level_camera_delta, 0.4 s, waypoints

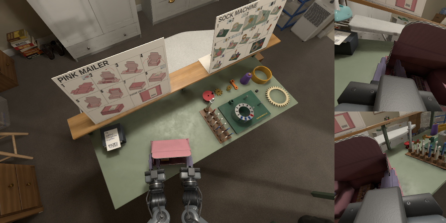R 112 831 92, 1 20 98, 100 7 -3, 2. L -71 832 80, -13 20 97, 99 -6 14, 24. Base. Head 0 68. Camera 944, 0 93 37, 100 0 0

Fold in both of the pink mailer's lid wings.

R500500500500500500498 L506487454500504505504 B500500500 E500500
